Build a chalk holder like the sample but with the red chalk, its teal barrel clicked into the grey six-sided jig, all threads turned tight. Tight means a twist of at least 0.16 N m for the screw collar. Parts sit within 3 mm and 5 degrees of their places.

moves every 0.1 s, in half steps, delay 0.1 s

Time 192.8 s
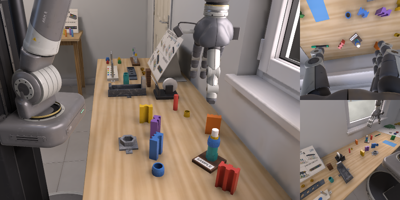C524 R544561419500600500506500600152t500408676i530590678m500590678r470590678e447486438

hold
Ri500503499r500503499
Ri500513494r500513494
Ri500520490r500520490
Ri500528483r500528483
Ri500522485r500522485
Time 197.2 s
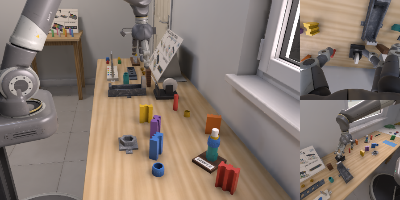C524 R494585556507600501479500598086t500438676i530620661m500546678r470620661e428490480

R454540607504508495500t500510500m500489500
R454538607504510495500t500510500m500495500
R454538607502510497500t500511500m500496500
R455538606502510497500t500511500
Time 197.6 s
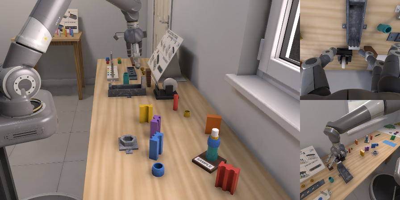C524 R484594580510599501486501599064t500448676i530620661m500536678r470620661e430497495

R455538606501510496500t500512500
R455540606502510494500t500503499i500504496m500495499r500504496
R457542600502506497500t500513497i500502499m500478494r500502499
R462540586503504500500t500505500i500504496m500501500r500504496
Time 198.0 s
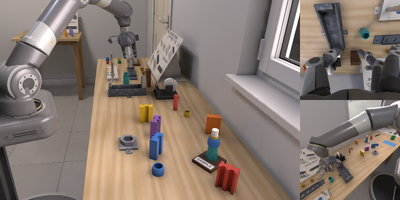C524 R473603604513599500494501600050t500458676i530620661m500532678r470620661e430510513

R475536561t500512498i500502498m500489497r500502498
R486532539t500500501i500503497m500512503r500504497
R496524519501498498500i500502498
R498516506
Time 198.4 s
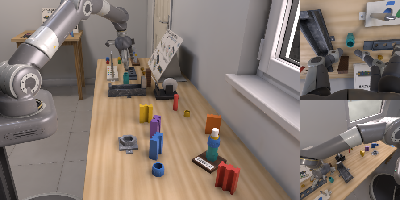C524 R468611617513599500495501600037t500467675i530623658m500527677r470625657e428522524

R500506500
R501502498
Rr500502498
hold
hold
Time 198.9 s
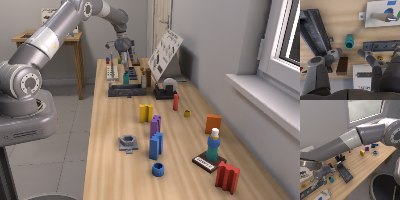C524 R468613617514599500495500600046t500464676i530624657m500534678r470623659e428523525

R497512498
R494526495
R494536495
R497540498r500503497
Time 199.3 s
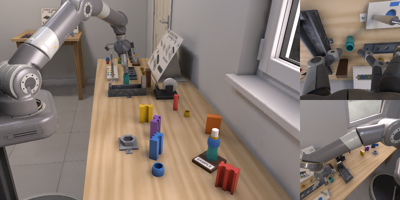C524 R467617616514599500495500600046t500464676i530624657m500534678r470623659e428523525

R498538499
R500530500
R500516500
hold
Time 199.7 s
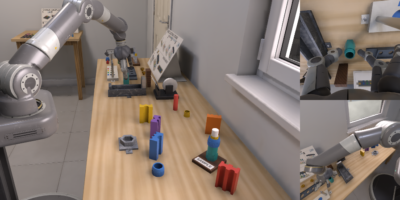C524 R467624616514599500495500600046t500464676i530624657m500534678r470622659e429525526

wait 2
Rt500505500m500495500r500502498
hold
Rm500495500
Rt500504500m500495500
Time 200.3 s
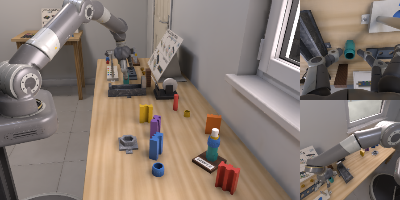C524 R467625616514599500495500600041t500467676i530624657m500531678r470622660e429525526

Rt500504500m500495500
Rt500504500m500495500
Rt500504500m500495500
Rt500505499i500499501m500490497
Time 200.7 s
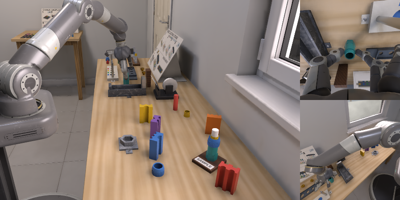C524 R467624616514599500495500600031t500471676i530624657m500526678r470621660e429525526

Rt500518493i500495504m500471487r500499500
Rt500530487i500493506m500455475r500496503
Rt500534484i500492506m500452471r500493505
Rt500534484i500492506m500451472r500494504
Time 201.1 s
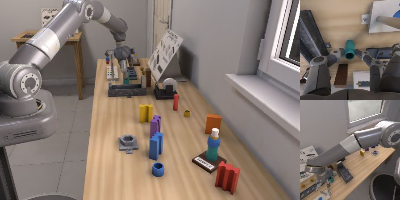C524 R467625616514599500495500600026t500473675i530619661m500523677r470615665e429525526

Ri500492506r500497502
Ri500492505r500499500
Ri500492505
R500488497i500492505
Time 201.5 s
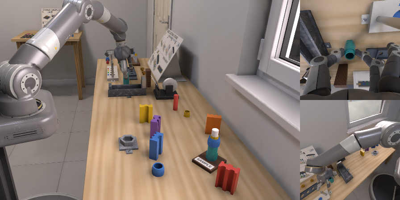C524 R467625616514599500495500600026t500474675i530610668m500523677r470605672e429525526

R502468494i500492505m500451471r500504497
R504446478500498500500i500492504
R507430453500494500500i500491504
R508434424500492500500
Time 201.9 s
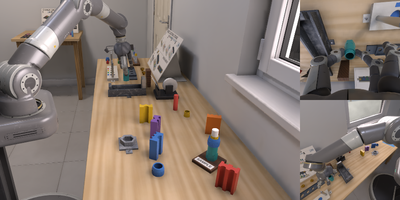C524 R467616613514599501493500600026t500474675i530600673m500523677r470602674e428521524

R511450397500490500500
R512472382499488502500
R514486379499488502500
R514496379499490502500
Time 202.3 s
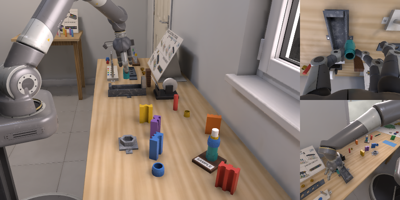C524 R470607590514599503485500599026t500474675i530595675m500523677r470602674e427503505

R513498376499490502500
R515498375499488502500
R513500376497488500500
R512500378497490500500
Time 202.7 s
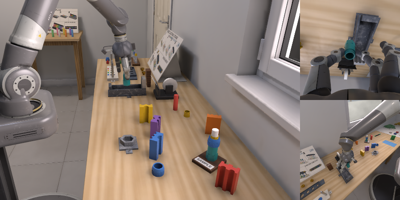C524 R473607562513599504476499597026t500474675i530595675m500523677r470602674e423490486

R514500379497490500500
R515498377499488502500
R515500377499488502500
R514500379497490500500
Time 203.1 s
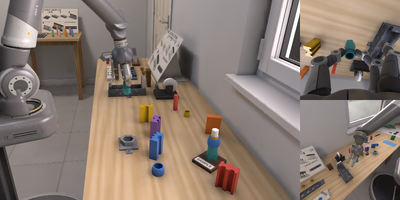C524 R476607535513599505467499594026t500474675i530595675m500523677r470602674e416483470

R514500379497490500500
R513498376499490502500
R512498378499488502500
R514500379497488500500
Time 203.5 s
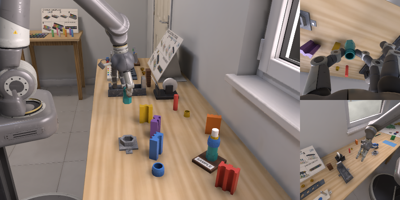C524 R479607507512599506459499591026t500474675i530595675m500523677r470602674e406480459

R515500377497490500500
R515502377497488500500
R514502379497488500500
R513508383497490500500
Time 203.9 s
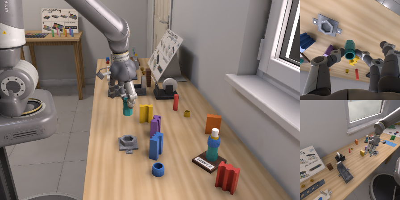C524 R483607480511599507451500587026t500474675i530595675m500523677r470602674e399479454

R512518392497490500500
R511528414497492500500
R508532444497494500500
R504530471
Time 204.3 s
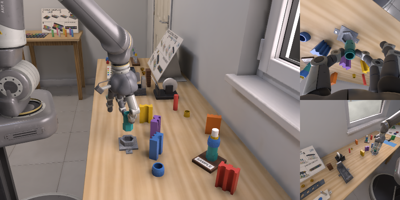C524 R485611458510599507445500583026t500474675i530595675m500523677r470602674e401479452

R501522488498500499500
R501512498
R502504501
hold
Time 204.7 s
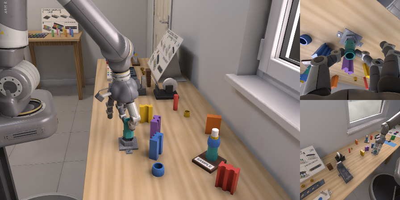C524 R485616456511599507444500583026t500474675i530595675m500523677r470602674e406480452

hold
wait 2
R497508500502502501500
R496516499502504501500
R498516499
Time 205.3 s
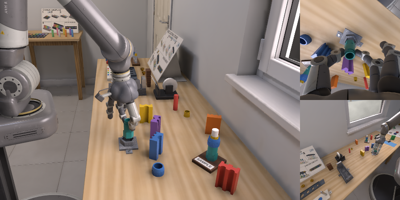C524 R485616456510599507445500583026t500474675i530595675m500523677r470602674e406480452

R500516500
R499518502
R500518500
R498522499
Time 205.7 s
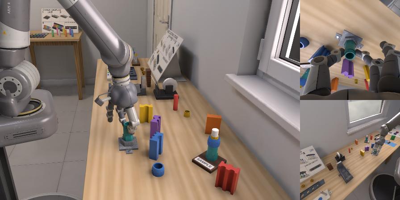C524 R485620456510599507446500584026t500474674i530595675m500523677r470602674e409480452

R500526500
R500526500
R497530498
R498524499
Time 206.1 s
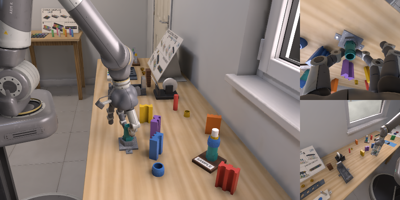C524 R485623456511599507446500584026t500475674i530595675m500523677r470602674e413481453

hold
R499514502
R499508502
R499500502
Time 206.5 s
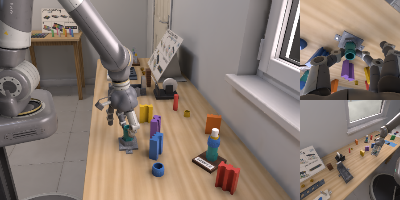C524 R485623456511599507446500584026t500475674i530595675m500524677r470602674e413481452

R499494502
hold
hold
Rt500525490m500461481r500505497
Rt500509497m500486495r500502499
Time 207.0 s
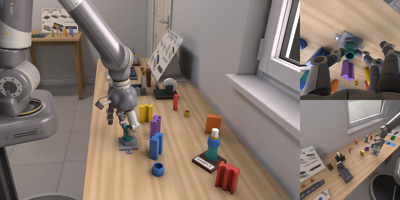C524 R485623456510599507446500584026t500474674i530595675m500523677r470602674e412481452

Rt500499500m500501500r500501500
Rt500498500m500502500
Rt500497500m500503500
R500498500t500497500m500503500r500498501
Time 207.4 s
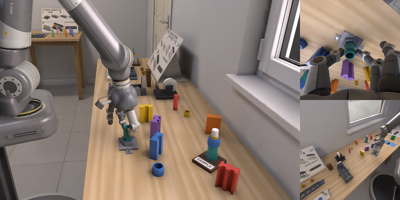C524 R485623456510599507446500584032t500471675i530595675m500526678r470602674e412481452

Rt500494500i500513493m500506500r500511493
Ri500517491r500517489
Rt500496501i500521488r500516489
Ri500514491r500510492
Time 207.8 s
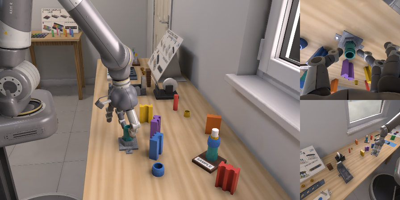C524 R485622456510599507446500584042t500466675i530608669m500531678r470613666e411481452

Ri500512491m500501501r500509493
Ri500508494
R500494500m500501500r500504496
R500478500i500502498
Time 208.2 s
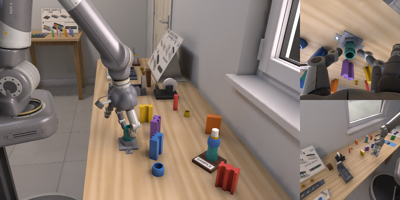C524 R485622456510599507446500584045t500465676i530624658m500533678r470623659e411481452

R500458503500498500500i500501499r500503497
R511438518499490502500r500503497
R528430540498482503500i500504497r500503497
R549454568498478503500i500503497r500503497
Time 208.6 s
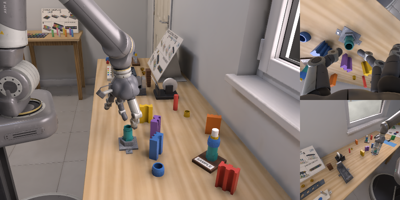C524 R487611459510599507441500581045t500465676i530623659m500533678r470621660e405480452

R565486591496476505500i500501499r500503497
R572502602496476505500r500503497
R571502603498474503500
R567500601499474502500r500503497
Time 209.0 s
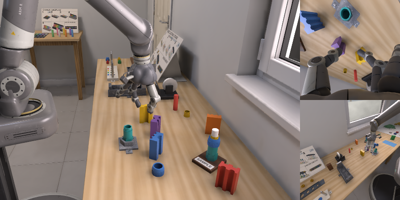C524 R501608479505600506427500569045t500465676i530625657m500533678r470619662e416482456

R569500602499476502500r500506494
R569500602497476500500
R569500602497474500500
R569500602497474500500
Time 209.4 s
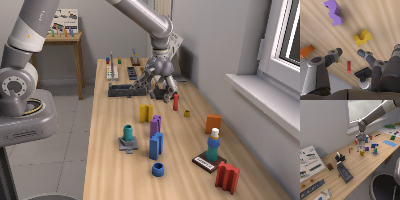C524 R516607502502600504415499553045t500465676i530624657m500533678r470619662e433489465

R569502599497476500500
R563506593497476500500e560556556
R556510586498478499500
R543512566498484499500
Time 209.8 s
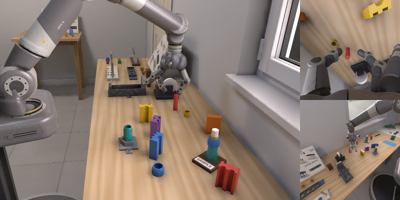C524 R530608523499600501407499536045t500465676i530624657m500533678r470619662e449501477

R529514541498490499500
R516514522501494498500
R507512510
hold
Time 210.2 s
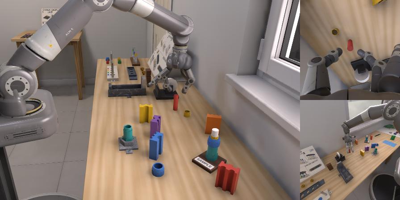C524 R536612532499600500404499529045t500465676i530624657m500533678r470619662e456510484

R500502500
hold
hold
hold
R500516500t500505500m500496500
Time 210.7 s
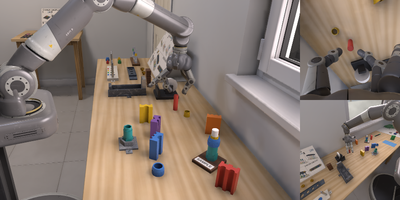C524 R536612532500600500404500530045t500465676i530624657m500533678r470619662e457510484

R499534502
R499540502m500496500
R497534500t500508498i500498502m500489497r500504496
R498518499t500501500i500500499m500499500r500506495
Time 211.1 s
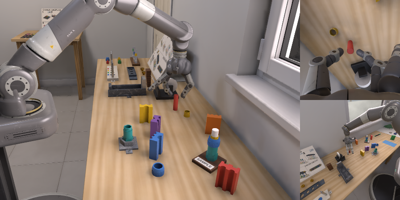C524 R536618532500600500404500530038t500469676i530624657m500530678r470619662e458512485

R500506500t500507498i500498501m500490497r500504496
R500500500t500498501i500501499m500504502r500505496
Ri500503497r500503497
Ri500503497
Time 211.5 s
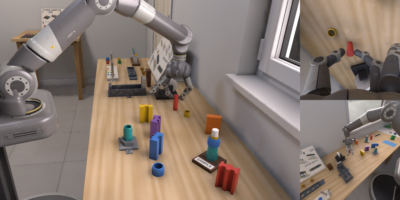C524 R536621532500600500404500530026t500473675i530619662m500522676r470622659e459512485

Ri500505496
Rt500504500i500505496m500496500
Rt500505500m500495500
Rt500505500m500495500
